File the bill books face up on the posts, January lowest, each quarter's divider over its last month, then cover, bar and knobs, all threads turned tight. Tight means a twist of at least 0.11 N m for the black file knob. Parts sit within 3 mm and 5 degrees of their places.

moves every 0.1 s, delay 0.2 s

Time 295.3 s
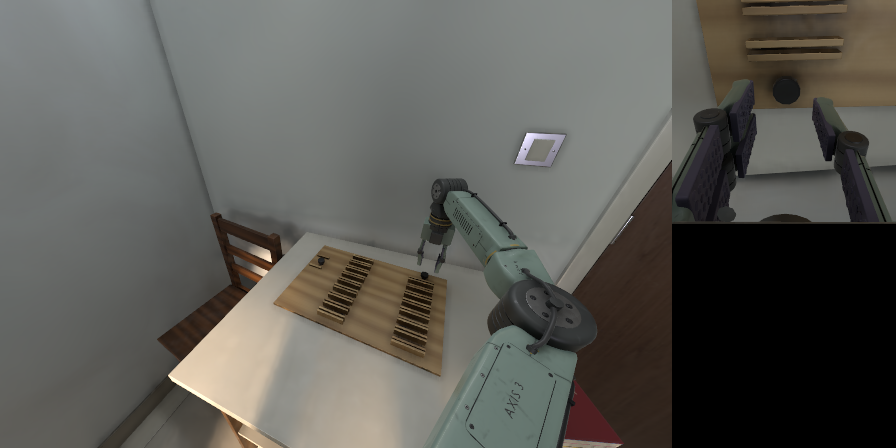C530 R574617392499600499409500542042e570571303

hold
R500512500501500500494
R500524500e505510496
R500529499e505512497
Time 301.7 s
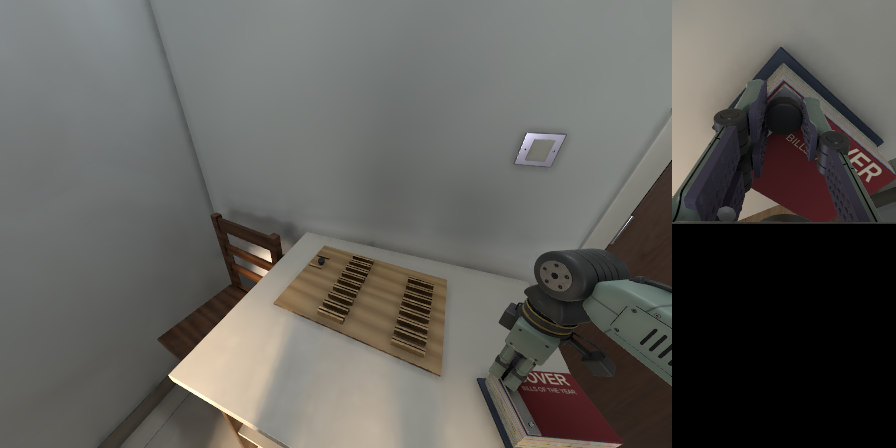C530 R583614309500600500594500534023e584553218

R499502501499557501500e501502502
R499502501500557500500e501501501
R499502501500557500500
R499502501500559501500e501503500
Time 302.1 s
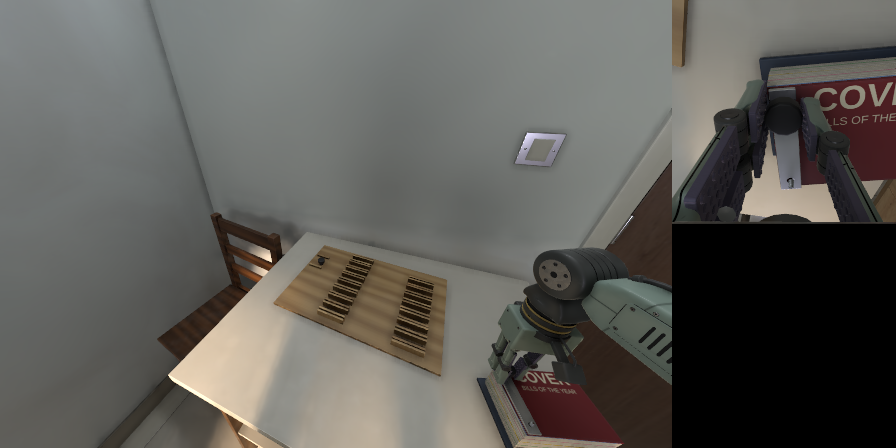C530 R583614309500600500594500465023e584554219

R499502501500559501500
R499502501500558500500e502506500
R500502501500558500500
R500502501500557500500e501502500
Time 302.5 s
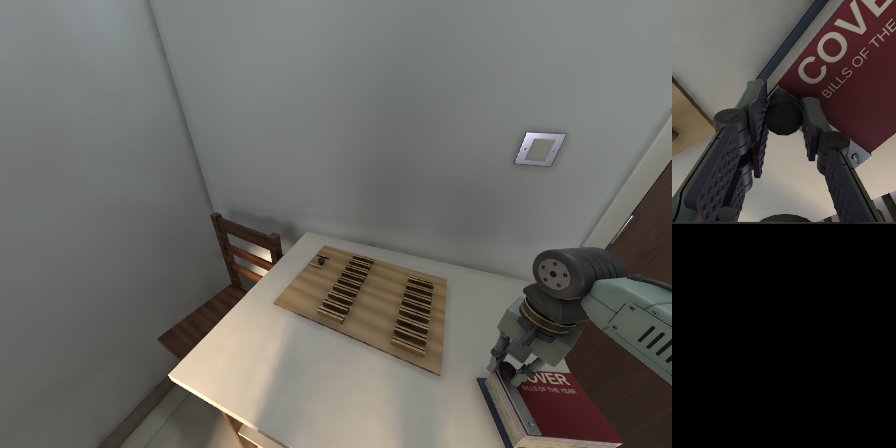C530 R583614309500600499537499407023e584553219

R500502501500559500500e501502500
R500502501500558500500
R500502501501558500500e501503500
R500502501500558500500
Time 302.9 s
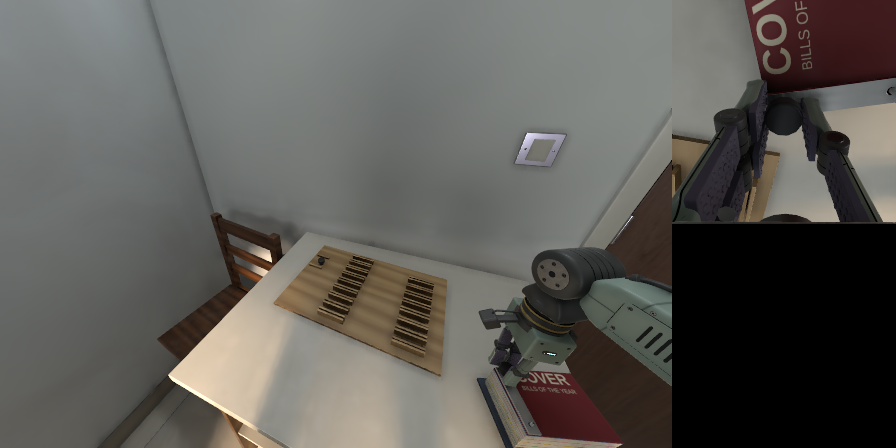C530 R583614309500600499458499409023e584553219

R500502501500554500500
R500502501500534500500
R500502501500514500500
hold
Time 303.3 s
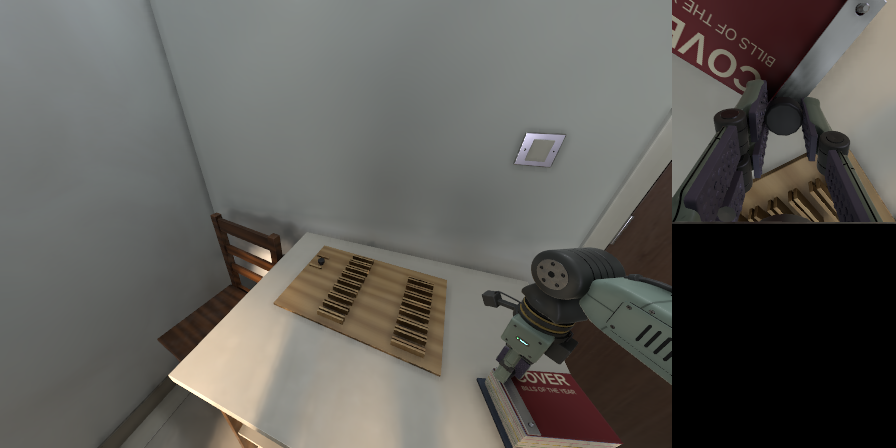C530 R583614309500600500410500457023e584551219

R500502500501501500500
hold
hold
R500502501500477500510
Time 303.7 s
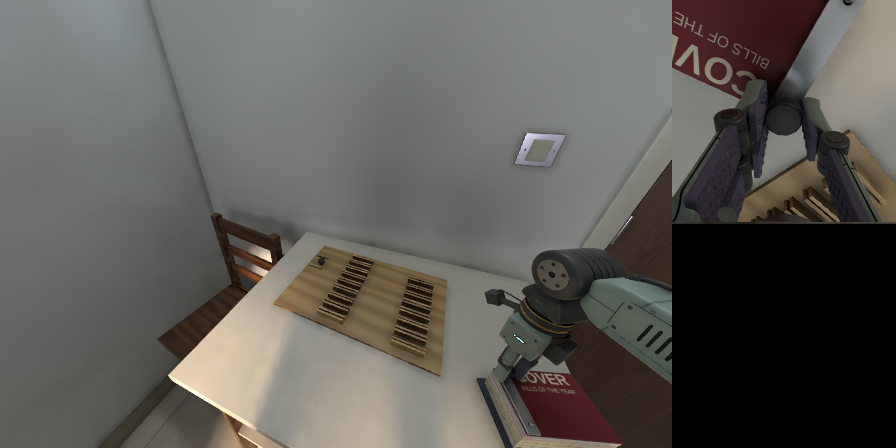C530 R583614309500600500408500460023e583551219

R500501501500453500508e506516501
R500500500500442500500
R500499499500441500500e506518501
R500500500500441500500
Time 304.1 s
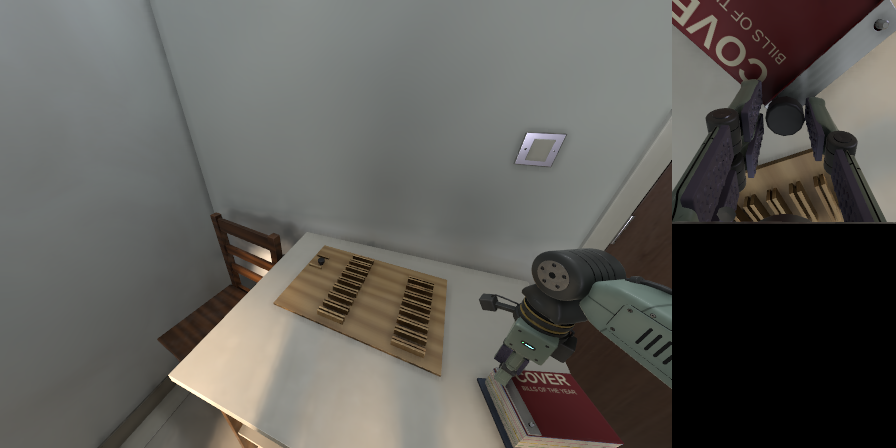C530 R583614309500600500441500420032e585557219

R500500500500442500500e505517502
R500500500500442500500
R500500500500441500500e504515503
R500500500500441500500
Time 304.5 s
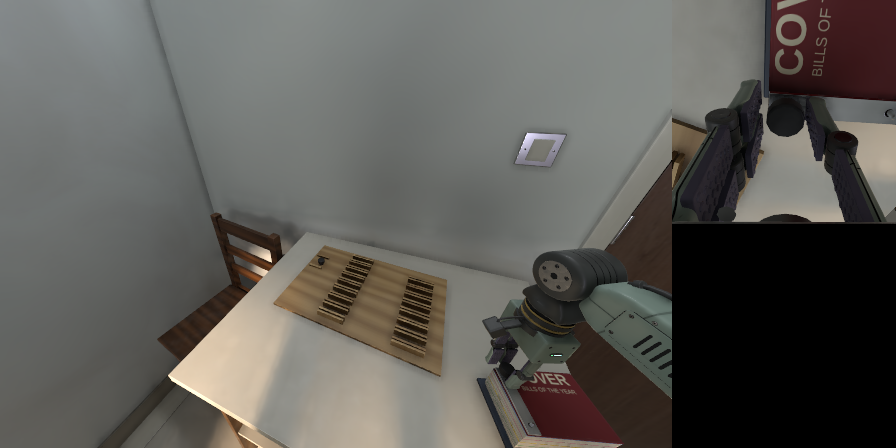C530 R583614309499600500530500405032e588564219

R501500500500441499500e502508502
R500500500500441500500e499496498
R500499500500441500500
R500499500500442500500e501503500
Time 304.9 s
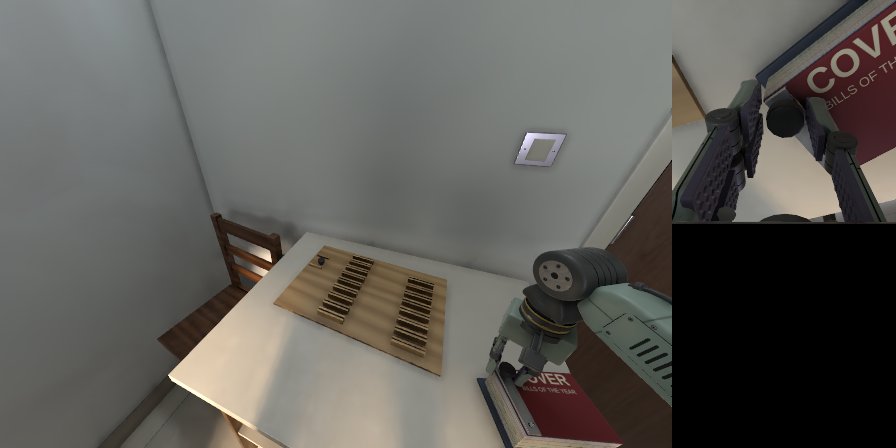C530 R583614309500600500591500459032e588567220

R500500500500442500500e499495499
R500500500500442500500e499496498
R500500499500442500500
R500500500501441500500e500502499
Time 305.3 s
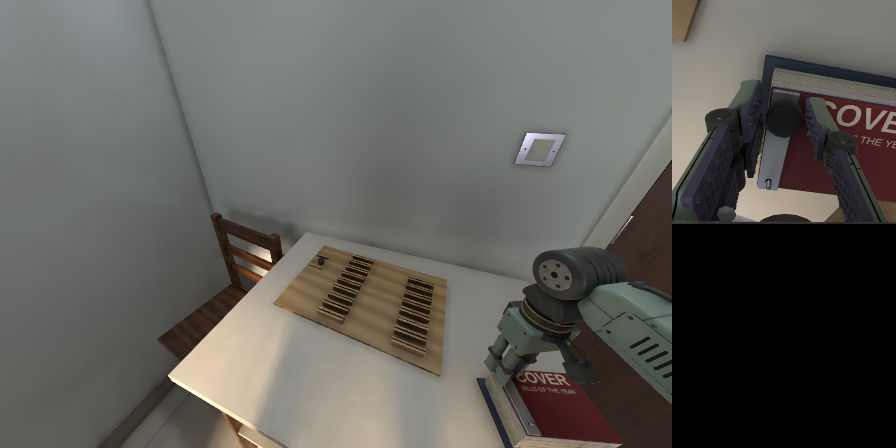C530 R583614309500600500596500530032e588567220

R500500500501442500500e499496500
R500499500500442500500e501502502
R500500500500442500500e499496500
R501500500500441500500e499496499
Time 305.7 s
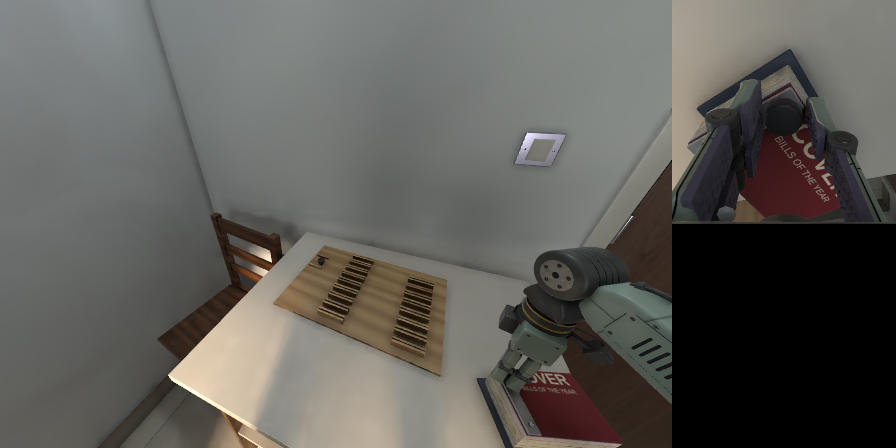C530 R583614309499600500532501595032e589569220

R500499499500442500500e501504500
R500500500501442500500e500500500
R500500501501449500489e498493498
R500499500500489500500
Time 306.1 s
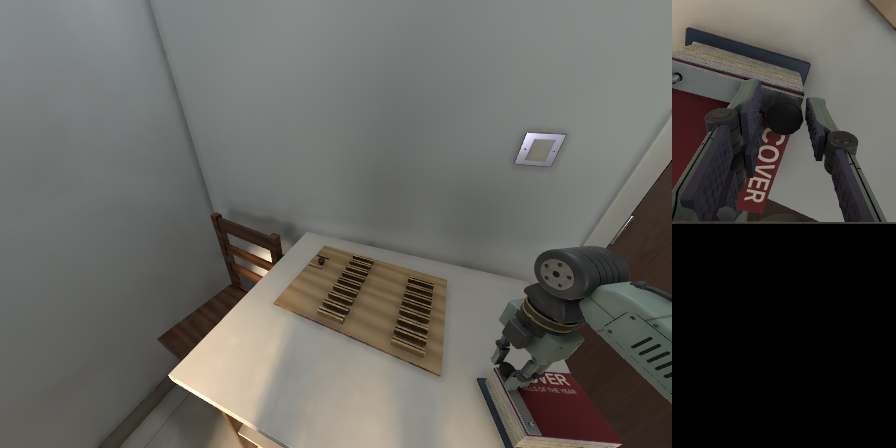C530 R583614309499600500451500587032e588568220

R500500500500531500500
R500500500500554500500e496484497
R500500500500559500500
R500500500499558500500e494479497
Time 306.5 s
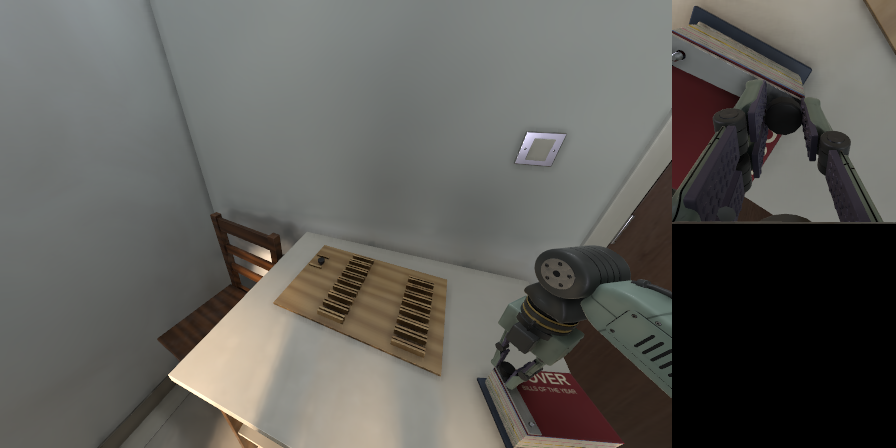C530 R583614309500600500490500600024e587564219

R500500500499559500496
R500500500500558500500e493480499
R500500500500558500500
R500500500499559500500e499495501
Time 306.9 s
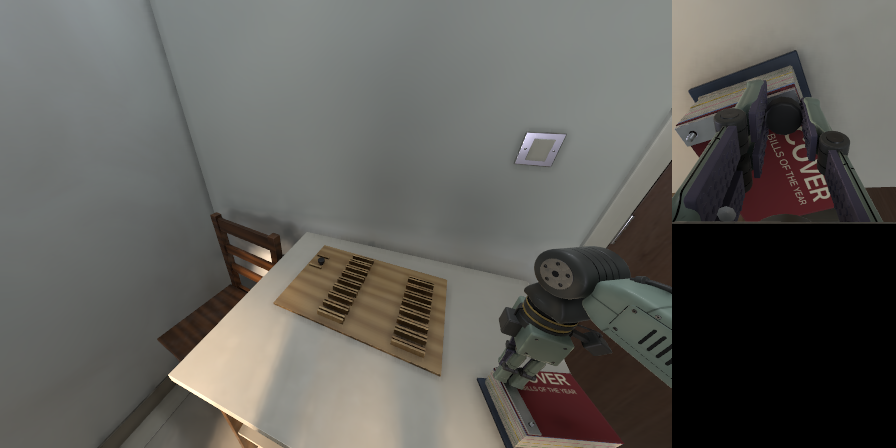C530 R583613309500600500559500581023e585555218

R500500500499559500500
R500500500500559500500e501503499
R500500500500559500500
R500500500500558501500e501503500
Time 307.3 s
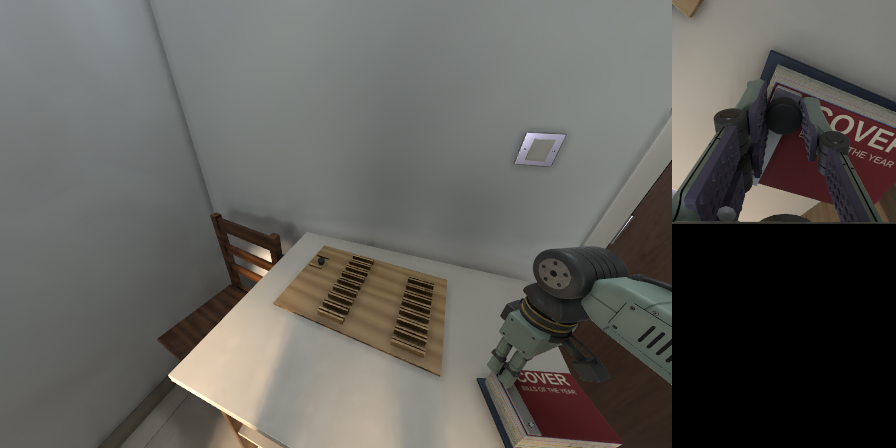C530 R583613309500600500600500499023e584553219

R500500500500558500500e501502500
R500500500500560500500
R500500500500559500500e500501500
R500500500500558500500
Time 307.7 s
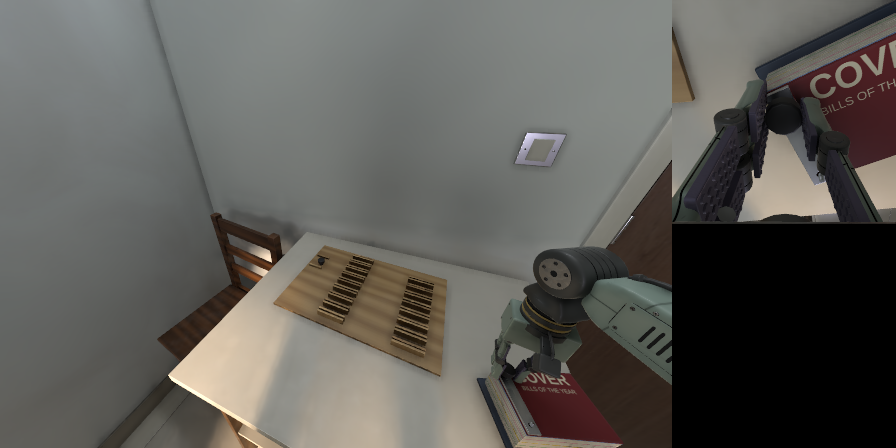C530 R583614309500600500574500432023e584553219

R500500501500558500500e502505500
R500500500500559500500
R500500501500559500500e501502499
R500500500500558500500
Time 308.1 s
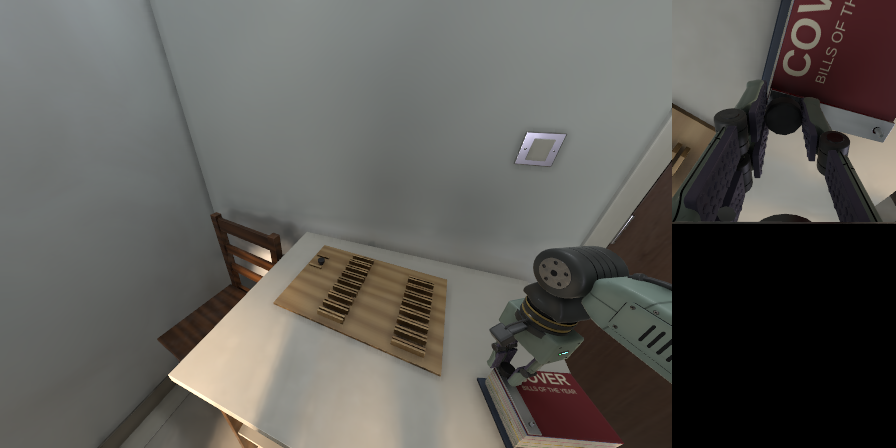C530 R583613309500600499499499400023e584554219

R500500501500558500500
R500500501500559500500e496489499
R500500501500555500500e500500500
R500500500500535500500
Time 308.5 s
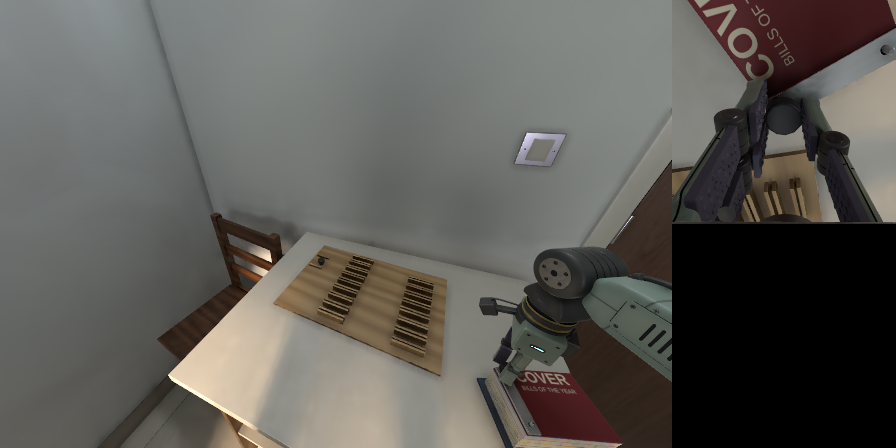C530 R583614309500600500425499433023e583551219

R500500500500514500500
hold
hold
R500500501500477500510
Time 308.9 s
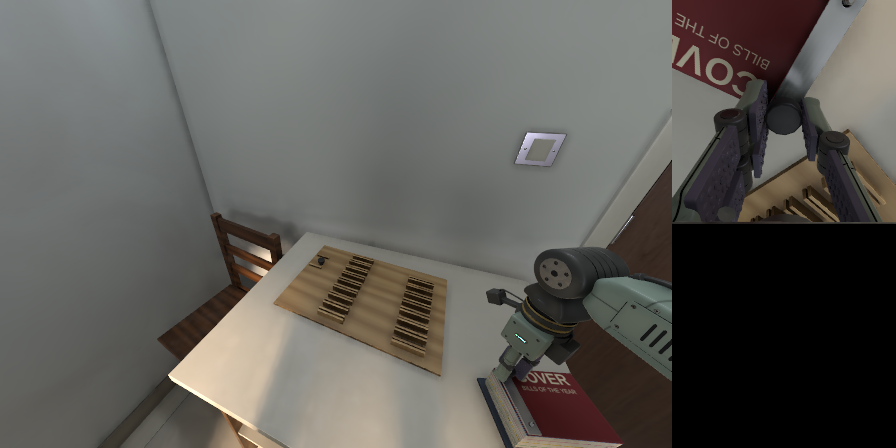C530 R583613309500600500409500460023e583551218

R500500501500454500508
R500500500500442500500
R500500499500442500500e506519500
R500500500500441500500
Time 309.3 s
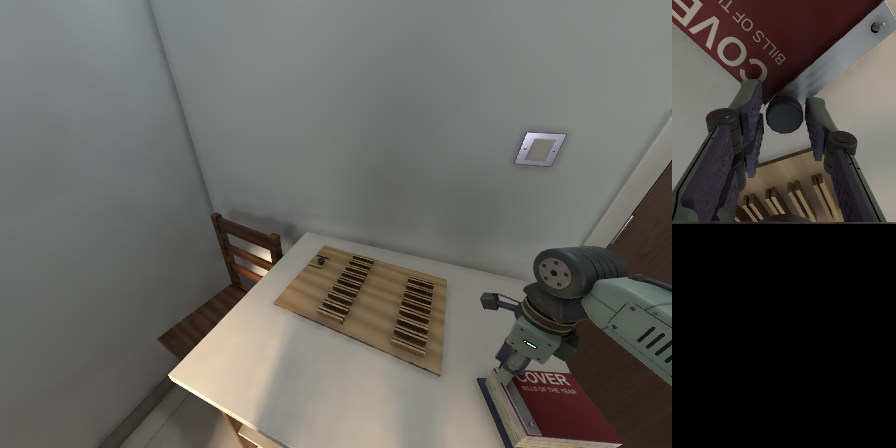C530 R583613309500600500440500420032e586558219

R500500500500442500500e505517502
R500501500500442500500
R500500500500442500500e504515502
R500500500500442500500e502508501
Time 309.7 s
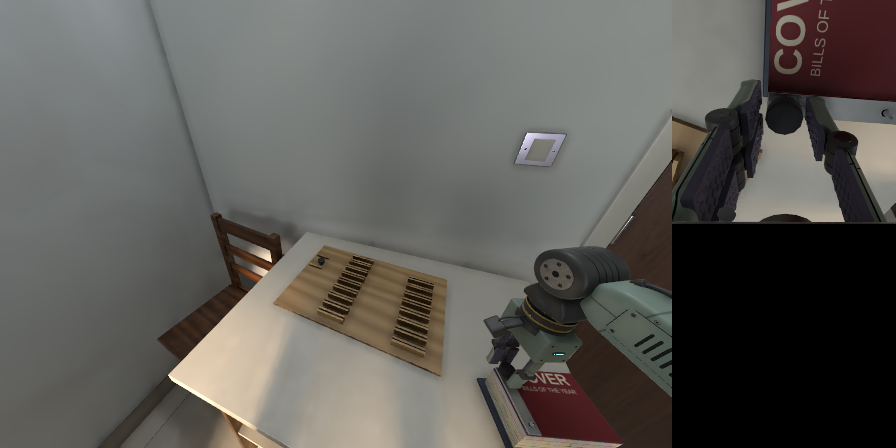C530 R583614309500600500530500405032e588566220

R500500500500442500500e499496499
R500500500500441500500e500500500
R500500500500442500500e502508501
R500500500500441500500e500500500
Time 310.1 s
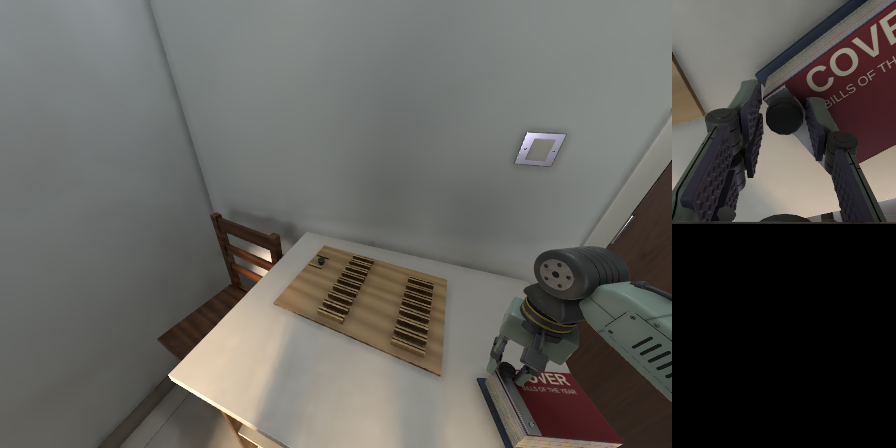C530 R583613309500600500591500459032e588567220

R500500500500443500500e499495499
R500500500500442500500
R500500500500442500500e500499499
R500500501501441500500e499496499
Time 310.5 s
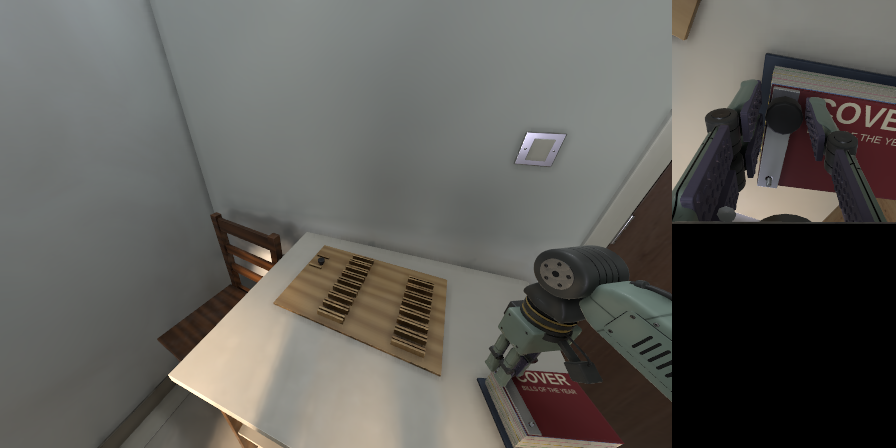C530 R583614309499600500592501540032e589568220

R500499500501441500500e500502500
R500501500500441500500e500500499
R500501500500441500500e499496499
R500499500500442500500
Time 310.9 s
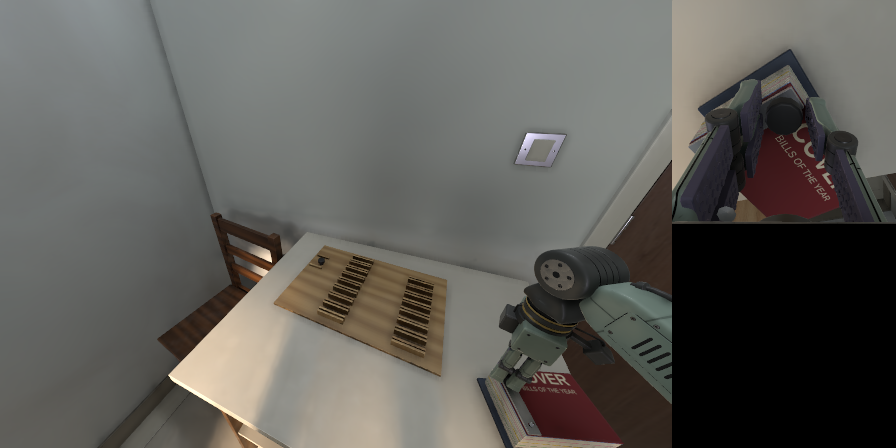C530 R583614309499600500541500591032e588568220

R500500500500442500500e500500499
R500500500500442500500e499495499
R500500499500449500489
R500500500500487500500e500501498
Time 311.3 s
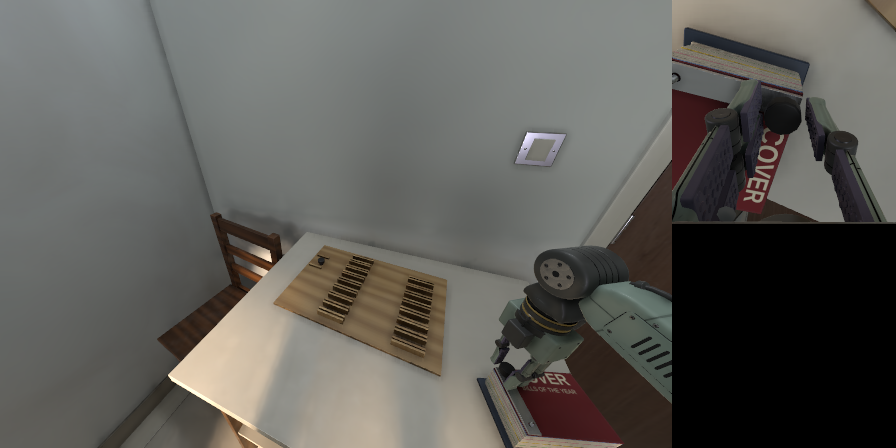C530 R583613309500600500461500592032e588567220

R500500501500530500500
R500499500500553500500e496484497
R500500500500558500500
R500500500500558500500e495482497
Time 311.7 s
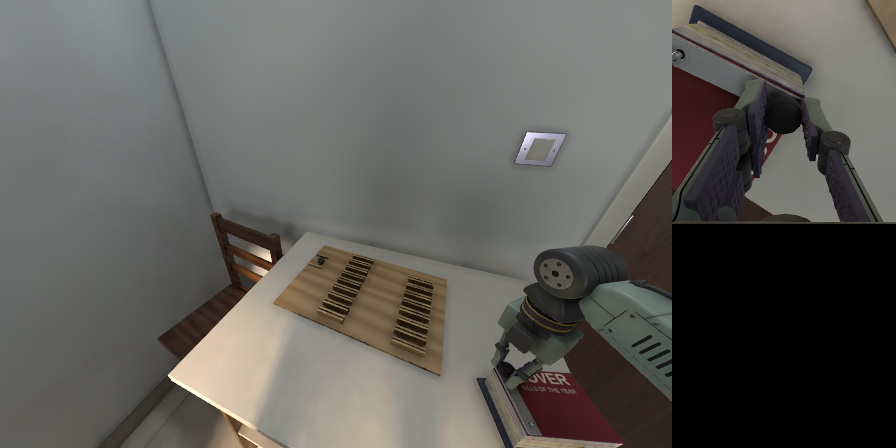C530 R583614309500600500490500600024e588565220

R499500500500559500496
R499500500500558500500e493478499
R499499500500559500500
R499499500500558500500
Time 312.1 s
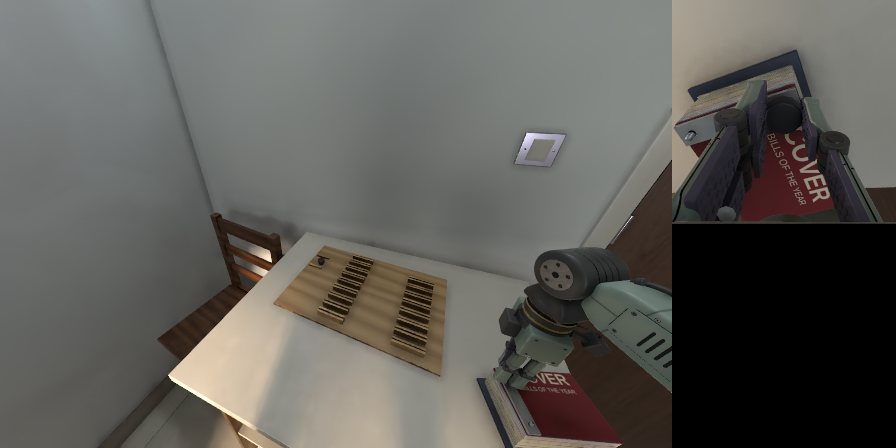C530 R583614309500600500560500580023e585557219

R499499501500558500500e499496501
R500499501500558500500
R500499501500559501500e501503501
R500499501500558500500
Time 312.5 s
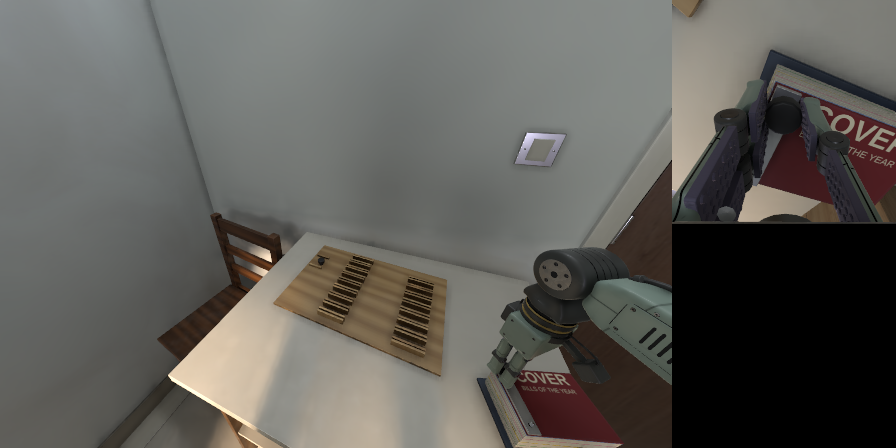C530 R583614309500600500600500499023e584553218

R500499501500558500500e501501501
R500499501500557500500e501502500
R500499501500559500500
R500499501500558500500e500500500
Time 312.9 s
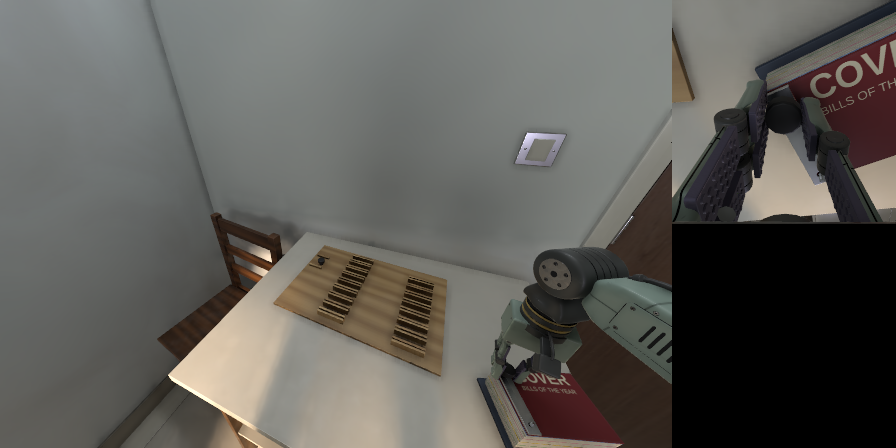C530 R583614309500600499574500433023e584554219

R500499501500558500500
R500499501500558500500e502504500
R500499501500559500500
R500499501500559500500e501503500
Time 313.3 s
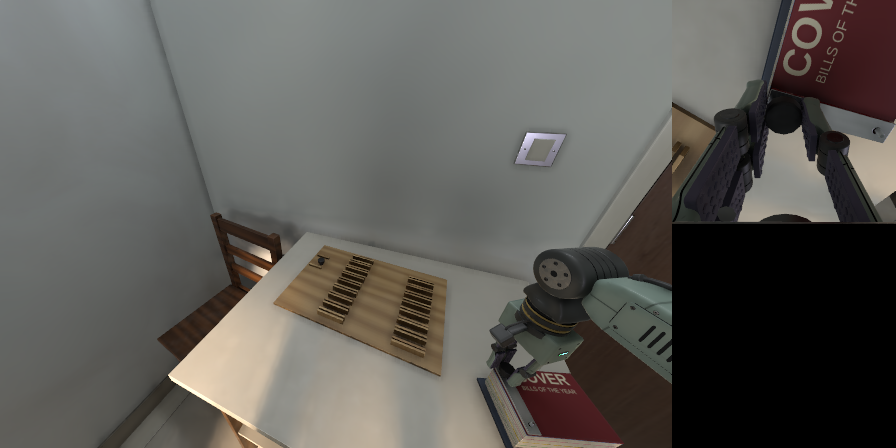C530 R583614309500600500489500401023e584553219

R501499500500559500500e500501500
R501499500500559500500
R500499500500554500500
R500499500500535500500
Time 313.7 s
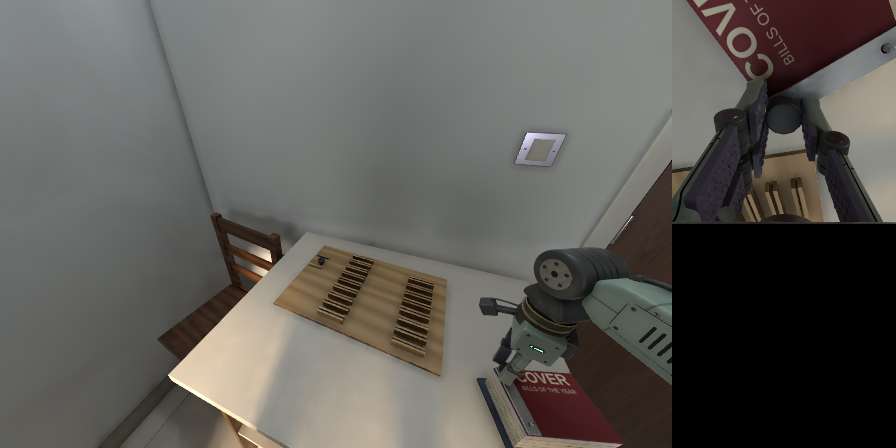C530 R583614309499600500425500434023e584553218

hold
hold
R500499500499500500500
hold
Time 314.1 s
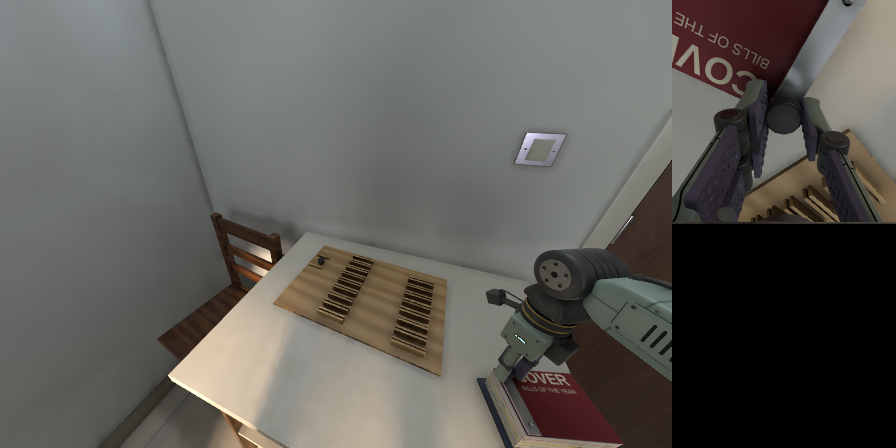C530 R583614309500600500409500459023e583550218

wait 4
R500498499
hold
hold
R500498499500477500510e502505499
R500498499500454500508
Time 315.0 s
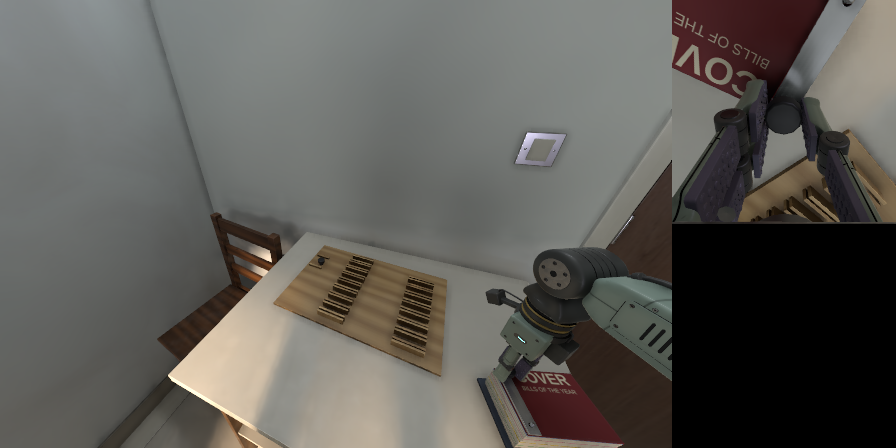C530 R583614309500600500409500460023e583550218

R500499500500443500500e507519500
R501501501500441500500
R500501500500442500500e506519501
R500501500500441500500
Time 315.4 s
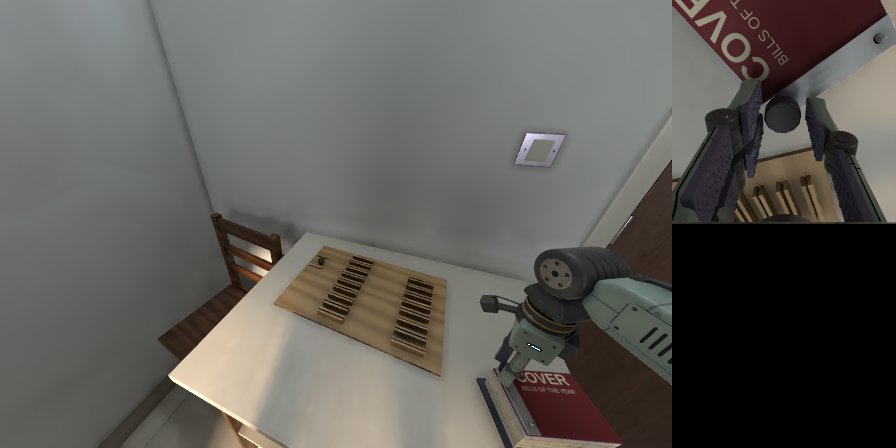C530 R583613309500600500449500414032e585557219

R500500500500442500500e505517502
R500500500500441500500
R500500500500443500500e504515503
R500500500500441500500
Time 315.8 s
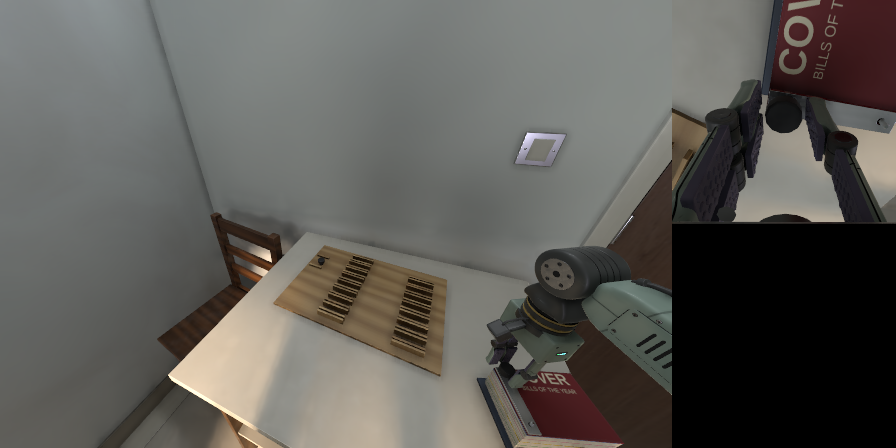C530 R583613309500600500530500405032e588565219

R500500500500442500500e500499500
R500500500500443500500e499495499
R500500500500441499500e501503500
R500500500500441500500e500499500
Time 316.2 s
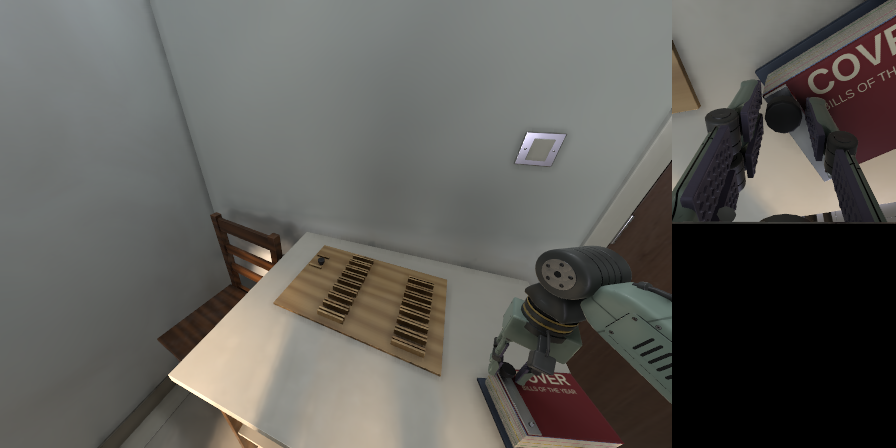C530 R583613309499600500591501458032e588567220

R500500500500442500500e499496499
R500500500500443500500e501504500
R500500500500443500500e500500499
R500500500500441500500e499496498
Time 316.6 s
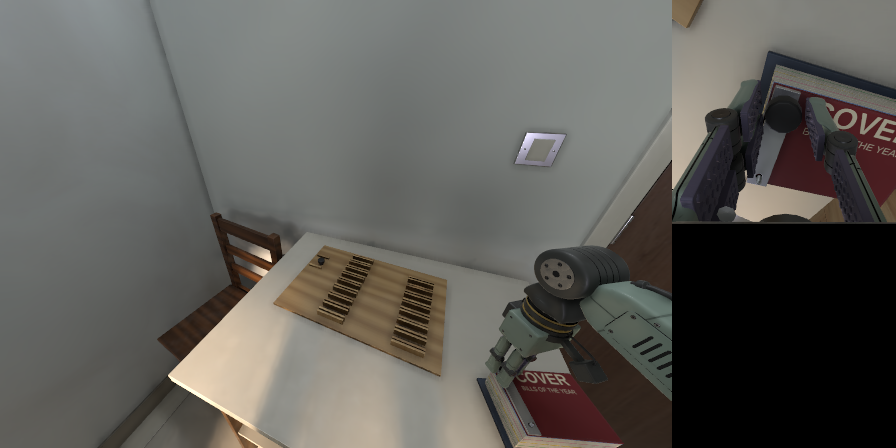C530 R583613309500600500587500549032e589568220

R500500500500441500500
R500500500500442500500e500500499
R500500501501442500500e499496499
R500499500501442500500e500502500
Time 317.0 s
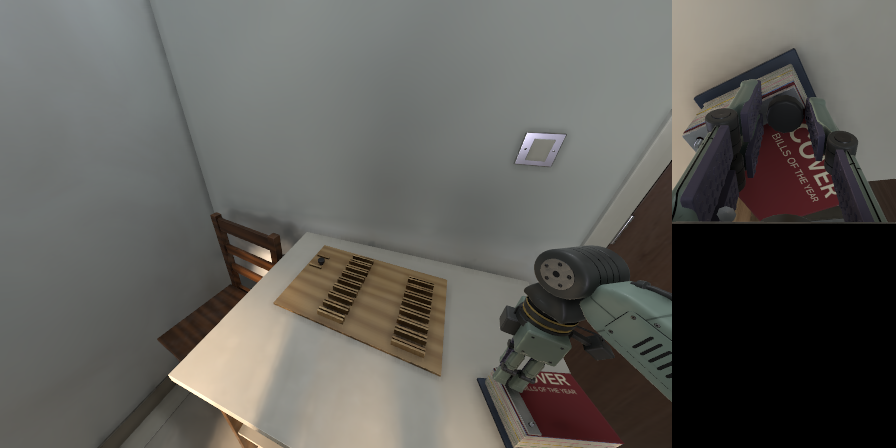C530 R583613309500600500521500598032e588568220

R500500500500442500500e499497498
R500501500500450500489e499496499
R500500499500488500500
R500500500500530500500e497488498
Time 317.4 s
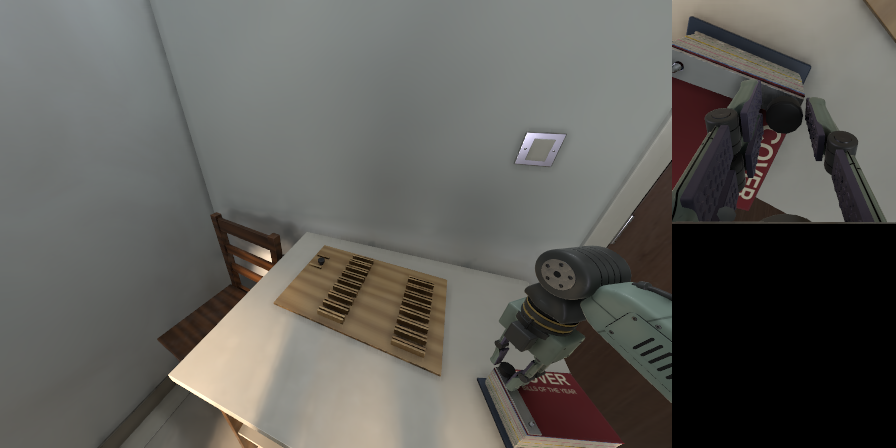C530 R583613309500600500452500587032e588566220

R500500500500554500500
R501500500500559500500e495482499
R501500500499560500500e494479497
R501500500499558500496
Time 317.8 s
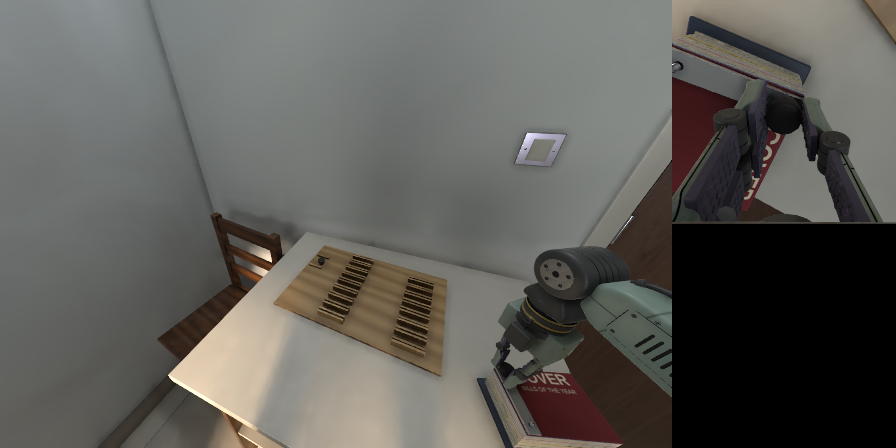C530 R583613309500600500490500600024e587561219

R501500499500558500500e493480499
R500500499500558500500
R500500499499559500500e498494500
R500500499499559500500e501502501
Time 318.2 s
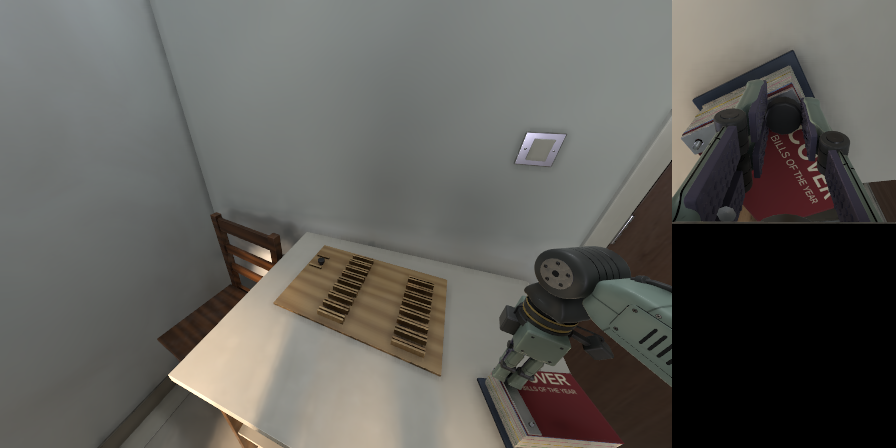C530 R583613309500600501567500574023e584553218

R500500499499558500500e502505501
R500500499500559501500
R500500499500559501500e501503501
R500500499499559501500
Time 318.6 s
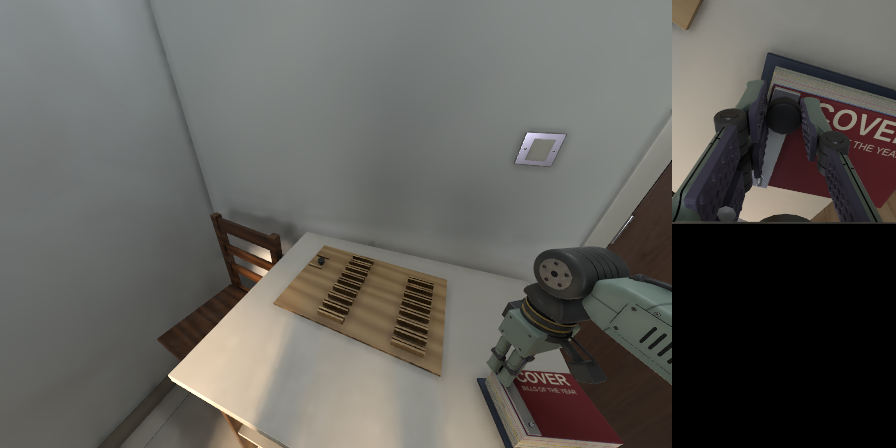C530 R583613309500600500599500489023e584554218

R500500499499557501500e501501501
R499500499500558500500e500501500
R499500499500559500500
R499500500500559501500e500501500
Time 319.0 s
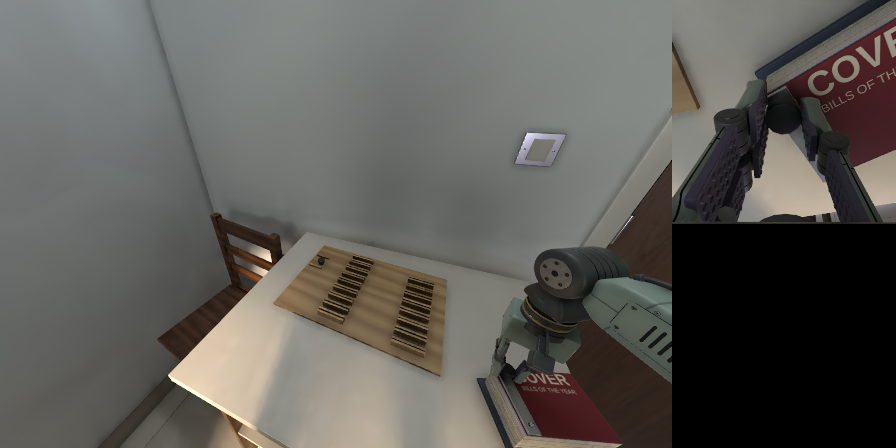C530 R583613309500600500567500426023e584554218

R499499500500559501500
R499499500500559500500e502505500
R499499500500559500500
R500499500500559500500
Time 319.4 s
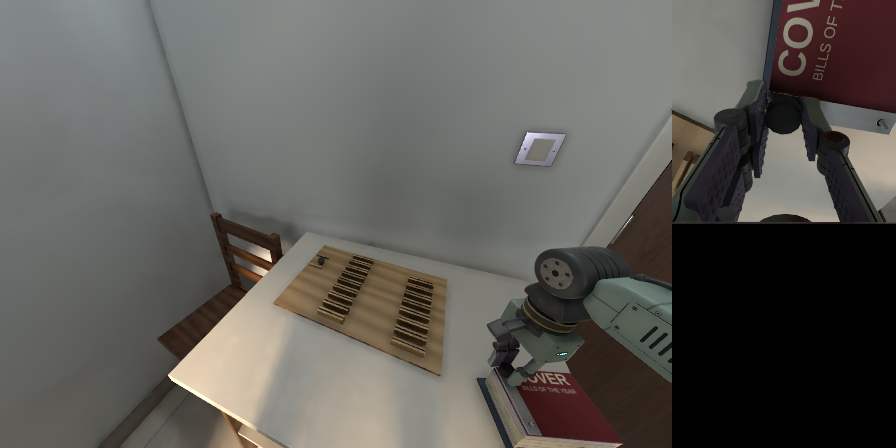C530 R583613309500600500489500401023e584553218

R500499500500558500500e499498500
R500499500500555500500
R500499500500536500500
hold
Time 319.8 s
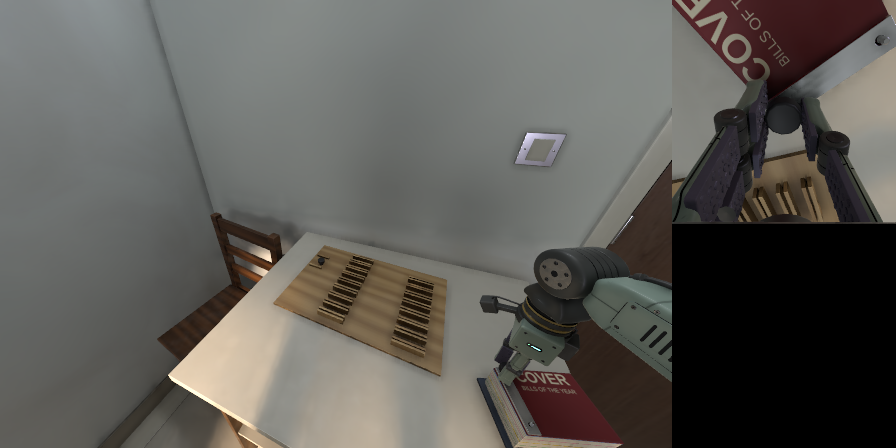C530 R583613309500600500414500449023e584552218

R500499500500502500500
hold
R500499500500496500510
R500499500500477500508
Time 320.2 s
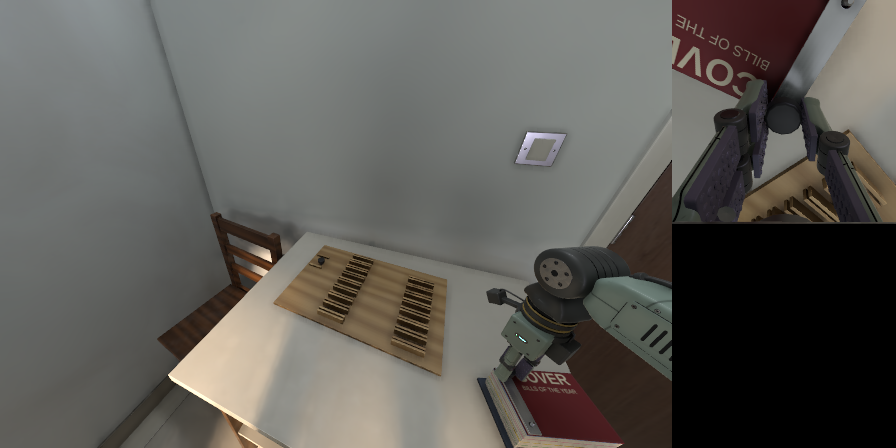C530 R583613309500600500408500460023e583551218

R500499500500457500500
R500499500500446500500e507519501
R500499500500444500500
R500500500500444500500e505516501
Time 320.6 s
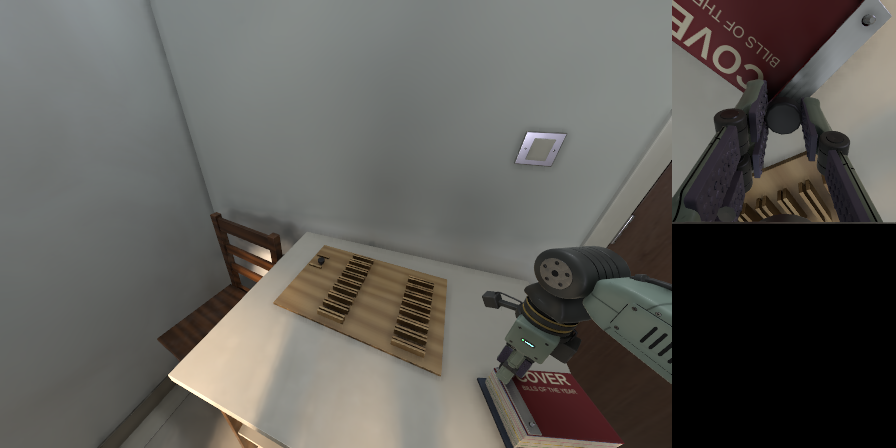C530 R583613309500600500432500426024e585557218

R500501500500443501500
R500501500500442500500e504515503
R500500500500443500500
R499500500500443500500e504515504
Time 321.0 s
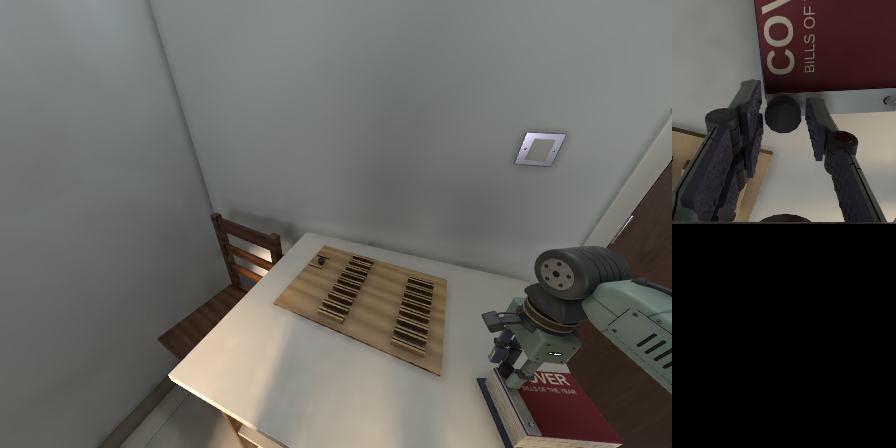C530 R583613309500600500517500401032e588565219

R500500501500443500500e500499500
R500500500500444500500e499495500
R500500499500442500500
R500500500500442500500e500499500
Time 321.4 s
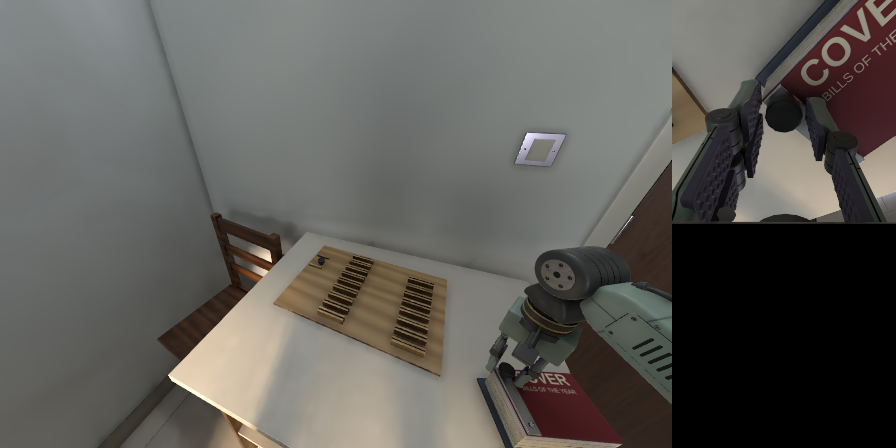C530 R583613309500600500583500444032e588566220

R500500501500444500500e499494499
R500499500500444500500
R500501500501444500500e500502500
R501501500501443500500e499497499
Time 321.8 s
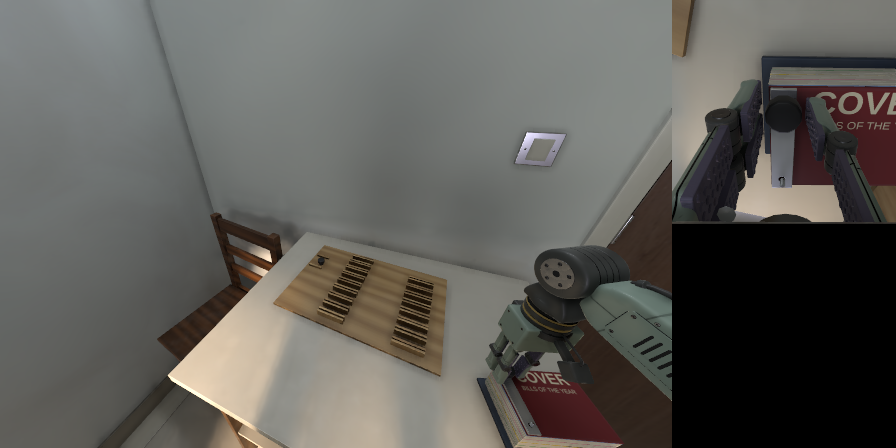C530 R583613309500600500597501523032e589568220

R500499500500443499500e500499500
R500500500500442500500e500500500
R500501500500443500500e499497499
R500500499500443500500e500501499
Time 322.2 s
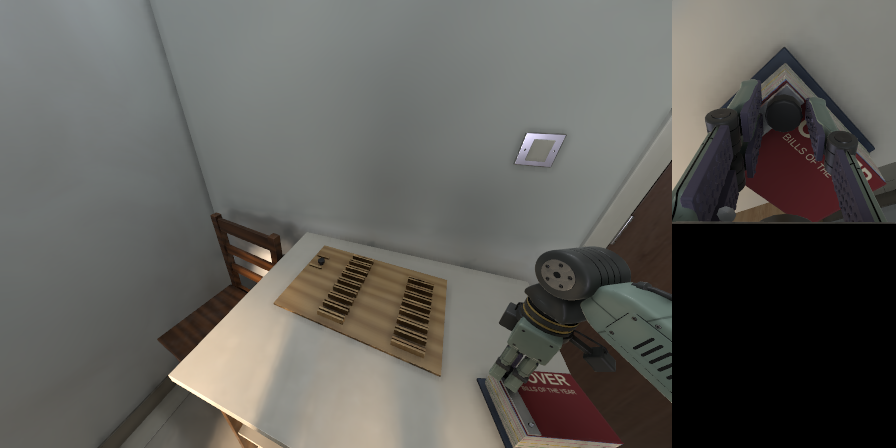C530 R583613309500600500559500581032e588568220

R499499500500443500500e500499499
R500500500500443500500e499496499
R500500500500443500500
R500500500500442500500e501503500
